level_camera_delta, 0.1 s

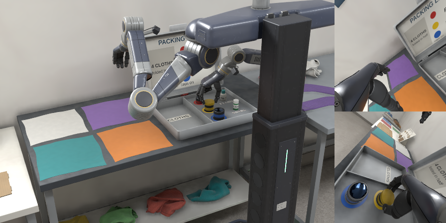R 160 845 1775, -2 100 0, -99 -2 -10, 40, tips 15 20 124, 24 75 125, 6 74 125, -10 43 55, -22 42 51. L -172 631 1637, 0 100 0, 43 0 -90, 96, tips 15 12 123, 21 -106 124, 4 -106 125, -13 -107 122, -28 -104 102. Base. Camera 924, -2 45 89, 100 3 0

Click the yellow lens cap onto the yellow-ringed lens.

R500502500500500500485t501520495i499490498m500490497r500500500l500500500 L500500500500500500500 B500500500
